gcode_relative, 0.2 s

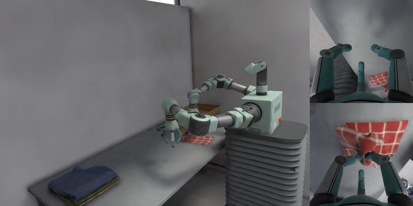R 498 57 893, 7 1 -100, -92 39 -6, 34, tips 0 -5 144, 10 9 146, -50 29 147. L 400 453 929, 0 -1 -100, 98 20 0, 55, tips 0 35 147, 31 -18 146, -31 -18 146. Base. Camera -368 1459 1492, 64 -73 -24, -76 -64 -8

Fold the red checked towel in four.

T1 G91 G1 X-13.0 Y-2.0 Z-9.9 A0.0 B0.5 C0.4 S19.8
T2 G91 G1 X0.0 Y0.0 Z0.0 A0.0 B0.0 C0.0 S55.0
